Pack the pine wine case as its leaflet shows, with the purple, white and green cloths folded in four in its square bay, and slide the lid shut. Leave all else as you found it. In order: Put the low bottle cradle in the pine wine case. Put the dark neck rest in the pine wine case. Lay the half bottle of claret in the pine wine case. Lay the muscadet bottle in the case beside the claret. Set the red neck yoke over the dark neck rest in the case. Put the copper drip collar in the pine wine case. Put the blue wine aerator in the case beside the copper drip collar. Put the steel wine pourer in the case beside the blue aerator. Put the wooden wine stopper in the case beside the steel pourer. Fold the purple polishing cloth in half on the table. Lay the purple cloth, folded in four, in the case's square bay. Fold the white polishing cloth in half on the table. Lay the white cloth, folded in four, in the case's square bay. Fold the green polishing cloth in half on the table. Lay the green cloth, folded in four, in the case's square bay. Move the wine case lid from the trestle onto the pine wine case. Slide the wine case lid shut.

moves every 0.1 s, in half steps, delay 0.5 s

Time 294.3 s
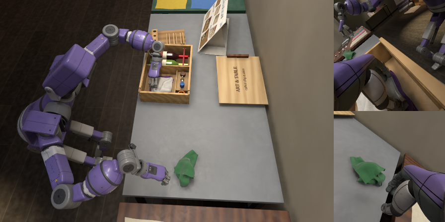C556 R475768340500600500600500491030t515524624i521569625m504569625r488570622e386748315 L463793499499600494524507597064t516495623i521415625m504417625r487417622e404737545

Lt501476498i500512499m500508499r500504500
Lt501485498i500509499m500508499r500507500
Lt500495500i500506500m500507500r500510500
Lt499501500m500506500r500510500
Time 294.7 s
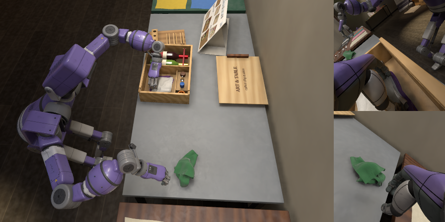C556 R475768340500600500600500491030t515524624i521569625m504569625r488570622e386748315 L463793500499600494524507597062t515494624i521417625m504417625r487419622e404737545

Lt499503501m500505501r500508500
Lr500505500
Lt500503501i500499501m500501501r500501500
L500498500t500503501i500498501m500498500r500496500
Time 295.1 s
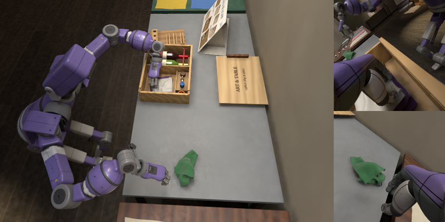C556 R475768340500600500600500491030t515524624i521569625m504569625r488570622e386748315 L463793499498600494524507597028t516472623i521430624m504427624r487427622e404737545

L500494500t499507501i500493501m500493500r500490500
L500488500m500493500r500491500
L500484500e500490500
L500478500t500502500e500488500
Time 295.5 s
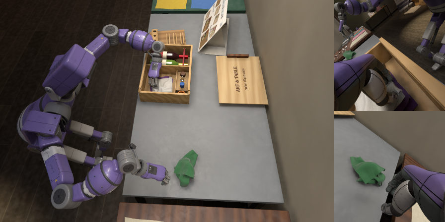C556 R475768340500600500600500491030t515524624i521569625m504569625r488570622e386748315 L463793499498600493524507597028t516475623i521432625m504432625r487435622e404737545

L500470500e499488498
L500464500e497488499
L502448499e499484498
L501432494500498500500e501480497
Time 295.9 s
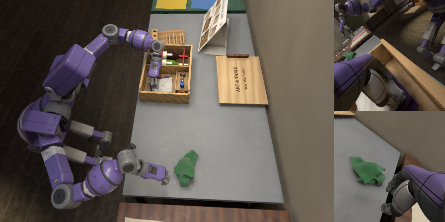C556 R475768340500600500600500491030t515524624i521569625m504569625r488570622e386748315 L463791499498600493524507597041t515481624i521425626m504425625r487425622e404736545

L507430481502490499500e498476497
L512438468503482501500e503478493
L516450458506478501500e511488491
L515460454506476501500
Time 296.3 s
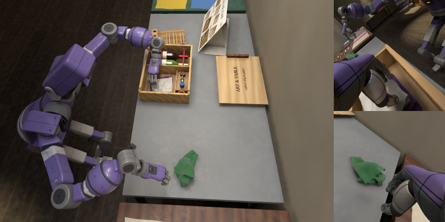C556 R475769340500600500600500491030t515524624i521569625m504569625r488570622e386748315 L463782499499600493524507597042t515481624i521425626m504425625r487424622e403733545

L517466453504472499500
L516466451504472499500
L513470458504478499500e514492488
L512478471502484499500
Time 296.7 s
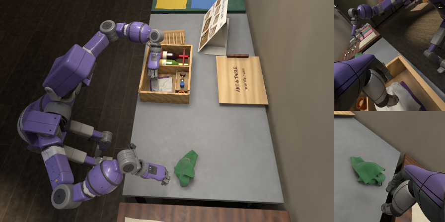C556 R475768340500600500600500491030t515524624i521569625m504569625r488570622e386748315 L465769493499600496513504599042t515481624i521425626m504425625r487424622e404729544

L508488483
L501496494500498500500
hold
hold
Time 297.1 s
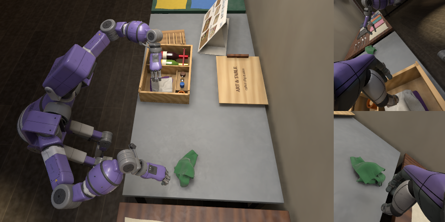C556 R475768340500600500600500491030t515524624i521569625m504569625r488570622e386748315 L468761483499600500493500600042t515481624i521425626m504425625r487424622e407726541

hold
hold
R498500501
R496500505 B502498500
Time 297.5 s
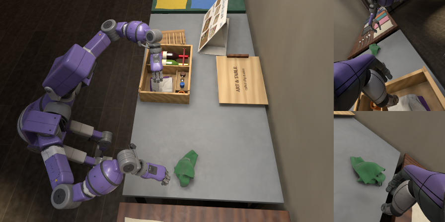C556 R475768340500600500600500491030t515524624i521569625m504569625r488570622e386748315 L469760481500600500490500599042t515481624i521425626m504425625r487424622e407725541

R494500509 B504496500
R493502512 B505494500
R490502514 B506493500
R488500518 B507492500
R486500522 B508490500
R486500522 B509489500
R484500523 B509489500
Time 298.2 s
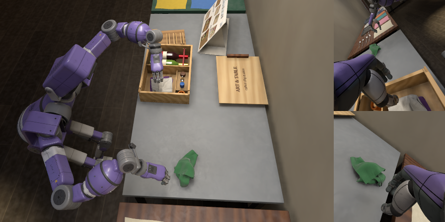C556 R475769340500600499600500491030t515524624i521569625m504569625r488570622e387748313 L471760479500600500490500599042t515481624i521425626m504425625r487424622e409725539

R483500525 B509489500
R482500527 B510488500
R482500524 B510488500
R484502520 B510489499
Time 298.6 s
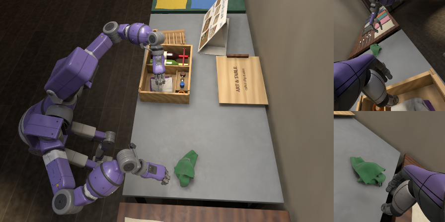C556 R475768340500600499600500491030t515524624i521569625m504569625r488570622e389748308 L473760475500600500490500599042t515481624i521425626m504425625r487424622e412725535

R483500525 B509489499
R485500524 B508490500
R486500519 L500500500 B508491500
R488498518 B507492500
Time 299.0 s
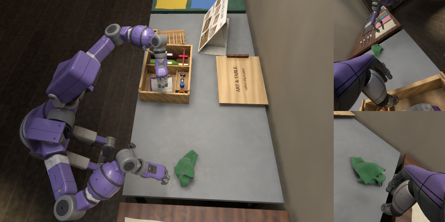C556 R475768340500600500600500491030t515524624i521569625m504569625r488570622e392748302 L477760470500600500490500599042t515481624i521425626m504425625r487424622e415725529

R492500513 B505494500
R492500510 B504495500
R496498508 B503496500
R499500503
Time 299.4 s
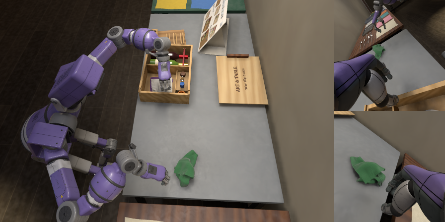C556 R474768340500600499600500491030t515524624i521569625m504569625r488570622e396748297 L480760465500600500490500599042t515481624i521425626m504425625r487424622e419725524

hold
hold
hold
hold
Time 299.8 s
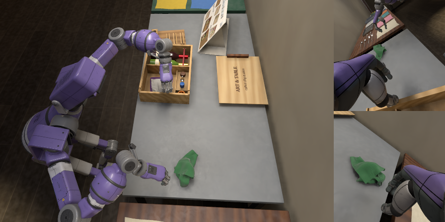C556 R475768340500600500600500491030t515524624i521569625m504569625r488570622e398748295 L482760462500600500490500599042t515481624i521425626m504425625r487424622e421725522

R501502502501498497500 L503500493500496500500
R501506504501498494500i500501500 L507500486500490500500t500499500i500501500r500501500
R501508504499496491500i500500501 L512500478500486500500m500501500
R502510506499496488500t500501500i500499500m500499500r500499500 L516500473500480500500t500498500i500502500m500503500r500502500
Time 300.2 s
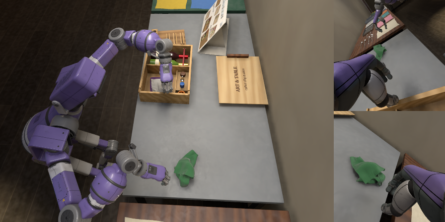C556 R475768340500600500600500491030t515524624i521569625m504569625r488570622e398749295 L482760462500600500490500599042t515481624i521425626m504425625r487424622e421725522

R504514509502494484500t500505500 L520500465500474500500t500495499i500504499m500501499
R503518512502492484500t500501500 L521500460500472500500t500498500i500502500m500502500r500502500
R502518511501492483500m500499500 L523500456499470498500t500497500i500503500
R504518509502492482500t500499500i500501500r500499500 L523500456501470497500t501492499i500505499m500503500r500502500
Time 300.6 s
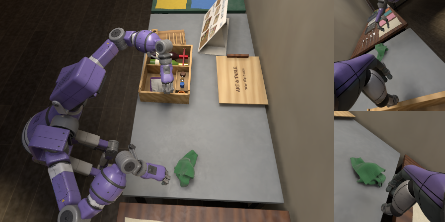C556 R475769340504600500600496493030t515524624i521570625m504569625r488570622e396749294 L484760459500600500483500599041t515481624i521426626m504425625r487425622e421725521

R504518509502492482500i500499500 L523500456502468499500t500501500i500501500m500499500r500502500e513478479
R505518511501492483500m500499500 L522500454500468500500t500495499i500503499m500502499r500502500e515476476
R505520511501492480500t501504499 L524504450500468500500t499502501i500499501m500502501e520484472
R505520511501492480500t500501500m500499500r500499500 L525510447500468500500t500498500i500501500m500501500r500501500e524486467
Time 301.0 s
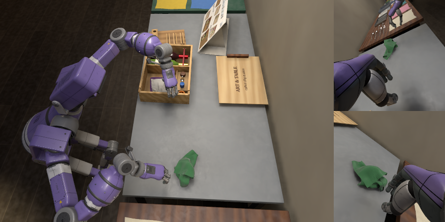C556 R476773343516599501599484498027t515526624i521568625m504568625r488569622e392751293 L489760451500600500463500593035t515478624i521429625m504427625r487427622e424723518

R502520511501492483500t500503500i500499500m500499500 L527516443499470498500t501492499i500504500m500502500e529492461
R503518512501492483500t501508498i500496499m500497499 L527520439499470498500t500501500i500499500m500501500e532496457
R505518511502492482500t500501500i500500501m500499500 L528524433500468500500
R504518509502492482500t500505499i500497500m500498500r500499500 L528526431500468500500
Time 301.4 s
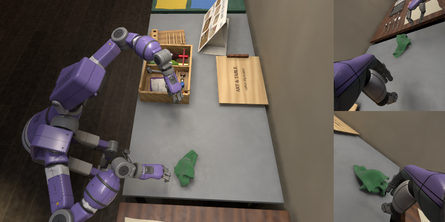C556 R478777345530595503595470504026t515527624i521567625m504567625r488568622e386753291 L494760441499600500442499581029t515474624i521432625m504429625r487429622e428718512

R504522509502492482500t499495501i500501500m500501500 L528528431501470497500i500499500
R508522512502492482500t500497501i500499500m499500500 L528530431501468497500
R512526511502492482500t500496501i500501500 L528530431499468498500e529490421
R515530512502494482500 L528528433499470498500e525492418
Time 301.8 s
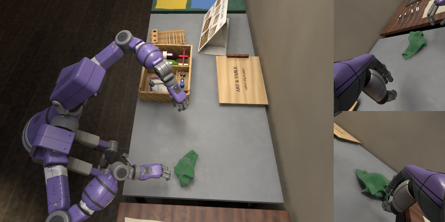C556 R479781348544590506589456510019t516532623i521566625m504565625r488567622e382755290 L500765425499600500423499563028t515474624i521431625m504430625r487430622e435716502

R516532513502494484500 L523524441500474500500
R518530512501496487500m501500500 L520520451500478500500
R514524507501498490500 L514514464499482498500
R511518505502498492500 L509510474499488498500
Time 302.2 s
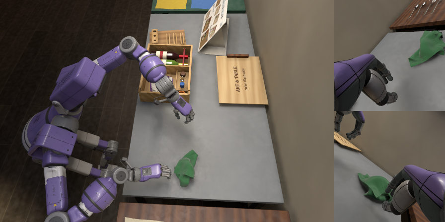C556 R482786351555583510581444514022t515529624i521565625m503566625r488566622e380758290 L507772410500600500410500544030t515475624i521431625m504430625r487430622e443714486

L506506487500494500500
R503502501
hold
hold
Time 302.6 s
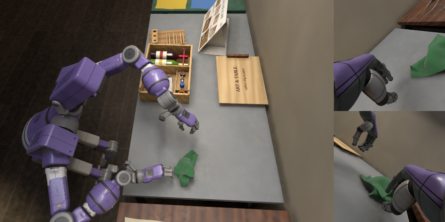C556 R485791353562578512576437516022t515528624i521565625m504566625r488566622e381765292 L510775401500600500405500530030t515475624i521431625m504430625r487430622e446715471

hold
hold
R507504503
R515506504
R522506504
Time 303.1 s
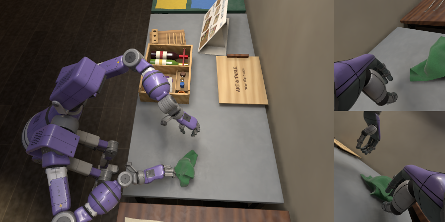C556 R486793353563576513575435516022t515528624i521565625m504566625r488566622e381767293 L511776399500600500404500527030t515475624i521431625m504430625r487430622e447716469

R529502504
R531500506
R529500504
R518502502
R506500501
